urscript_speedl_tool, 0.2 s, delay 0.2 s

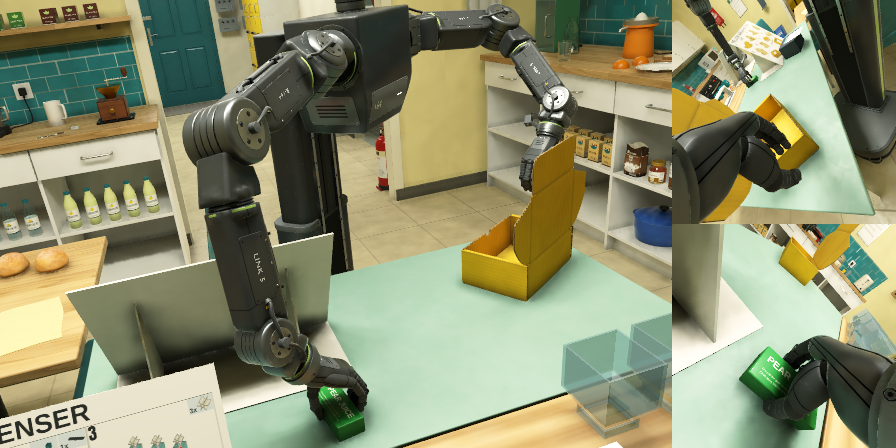R -68 618 711, 0 100 0, 88 0 47, 43, tips 13 11 104, 18 66 105, 4 66 105, -11 65 102, -23 64 92. L 428 489 1284, 1 100 1, 73 -2 68, 28, tips 13 -19 104, 17 -59 105, 4 -60 105, -10 -60 102, -23 -62 91. Base. Camera 636, -4 39 92, 99 11 0

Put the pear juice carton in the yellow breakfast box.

speedl(in_tool([0.000, 0.000, 0.000, 0.00, 0.00, 0.00]), a=5) # right
rq_move(173) # right
set_thumb([0.003, 0.004, -0.005]) # right
set_index([0.000, -0.013, -0.005]) # right
set_middle([0.000, -0.013, -0.006]) # right
set_ring([0.000, 0.000, 0.000]) # right
set_little([-0.001, -0.006, 0.000]) # right
speedl(in_tool([0.000, 0.000, 0.000, 0.00, 0.00, 0.00]), a=5) # left
rq_move(166) # left
set_thumb([0.000, 0.000, 0.000]) # left
set_index([0.000, 0.000, 0.000]) # left
set_middle([0.000, 0.000, 0.000]) # left
set_ring([0.000, 0.000, 0.000]) # left
set_little([0.000, 0.000, 0.000]) # left
set_base([0.000, 0.000, 0.00])
